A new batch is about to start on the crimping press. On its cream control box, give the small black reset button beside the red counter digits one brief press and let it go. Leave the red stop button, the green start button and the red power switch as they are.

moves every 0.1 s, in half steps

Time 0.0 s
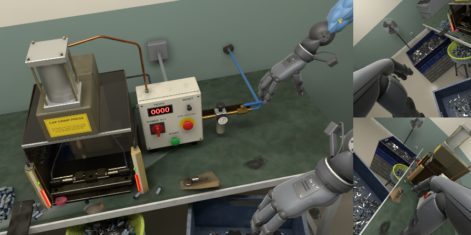C541 R568687481500600500402500482096t517487622i529606624m506607625r482607621e647586490 L540660352500600500598500518096t517513622i529394623m506393625r482393621e597631286

R504496498 L504498498
Rt507504501i500503499m500501500
Rt537526501i501512494m500509498r500504499
R502498498t558556488i503527483m500525493r499513495
Rt550581467i504531477m500533487r497527485
Rt510587454i503523481m500529484r497530480
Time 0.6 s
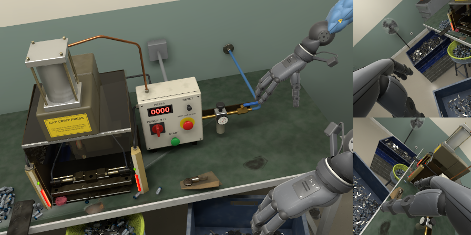C541 R568687481500600500402500482074t577539611i532628611m506632618r481622615e647585490 L540660352500600500598500518096t517513622i529394623m506393625r482393621e597631286

Rt482563463m500520484
Rt481529484i501506494m500509491
Rt488508497i500504496m500501499
Rt495496507i499495504m500475517r501488510
Rt491489514i498487511m500419516r506441521
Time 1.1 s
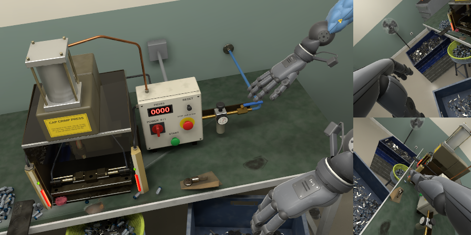C541 R568687481500600500402500482025t561599578i533638602m506643610r479639603e647585490 L540660352500600500598500518096t517513622i529394623m506393625r482393621e597631286

Rt483483516i497474518m500397475r509403492
Rt477483511i498480513m500426445r507415450
Rt483491504i499487507m500472451r502459441
Rt492495501i499493503m500496480r500494465
Rt497496503m500500493
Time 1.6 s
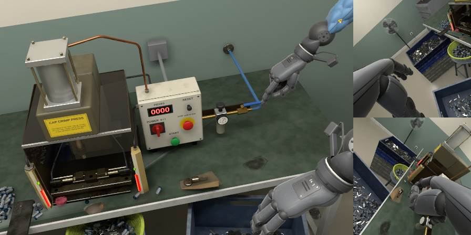C541 R568687481500600500402500482000t537580593i530612620m506540570r487537562e647586490 L540660352500600500598500518096t517513622i529394623m506393625r482393621e597631286

Rt498497502i500498501m500500495r500500497
hold
Rt499499499m500500498
Re489494493
hold
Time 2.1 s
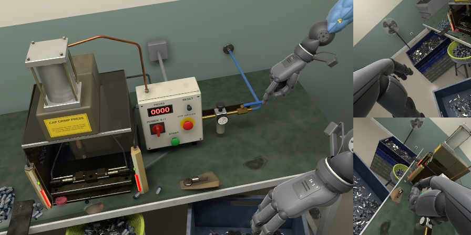C541 R568687481500600500402500482000t535577594i530610621m506540565r487537559e646585489 L540660352500600500598500518096t517513622i529394623m506393625r482393621e597631286

Re489494493
hold
Re491494493
hold
hold
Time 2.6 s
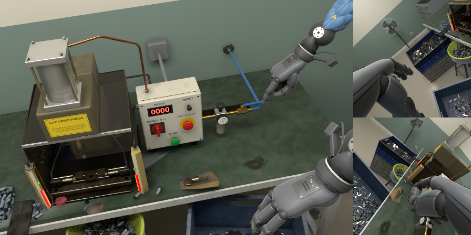C541 R568687481500600500402500482000t535577594i530610621m506540565r487537559e645584488 L540660352500600500598500518096t517513622i529394623m506393625r482393621e597631286

Re490494495
hold
Re489494493
hold
Re489494491
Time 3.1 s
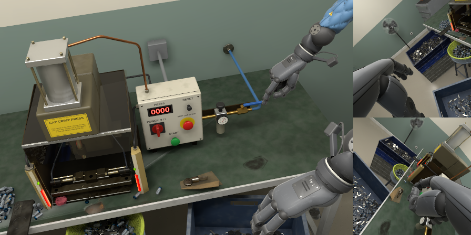C541 R568687481500600500402500482000t535577594i530610621m506540565r487537559e643582486 L540660352500600500598500518096t517513622i529394623m506393625r482393621e597631286

hold
Re487494489
Re483492487
Re483490487
R504500498e483494491
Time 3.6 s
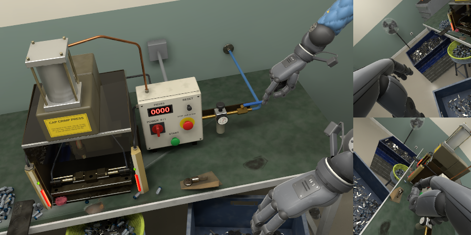C541 R568687481500600500402500482000t535577594i530610621m506540565r487537559e640580483 L540660352500600500598500518096t517513622i529394623m506393625r482393621e597631286

R500520494
R493544490504500502500
R481566489508500501500e512606603
R467578486514502503500e491630601
R445576486523504506500e466648585
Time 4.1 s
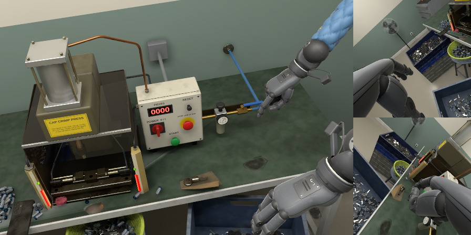C541 R564701479500600506402501483000t535577594i530610621m506540565r487537559e640600502 L540660352500600500598500518096t517513622i529394623m506393625r482393621e597631286

R427564487531504508500e451648564
R427546493533504508500e447640540
R438528499533504508500
R446516504531506508500
R453510510529506508500e490678501
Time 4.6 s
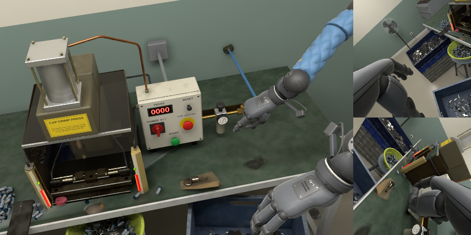C541 R544713479494594533401499487000t535577594i530610621m506540565r487537559e629640512 L540660351500600500598500518096t517513622i529394623m506393625r482393621e597631286

R455508509529504506500e485666481
R452506506531504506500e471640464 L502496498
R450504504535504507500e461612455
R450504506537506509500
R451502510537506509500
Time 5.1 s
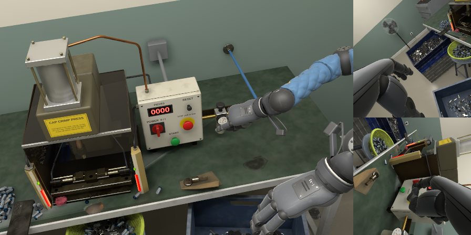C541 R530716482491580560401496491000t535577594i530610621m506540565r487537559e622675503 L540660351500600500598500518096t517513622i529394623m506393625r482393621e597631286

R455498511539504507500
R461498511539504507500
R465498511537504509500
R469500510537504509500
R473500512539504509500
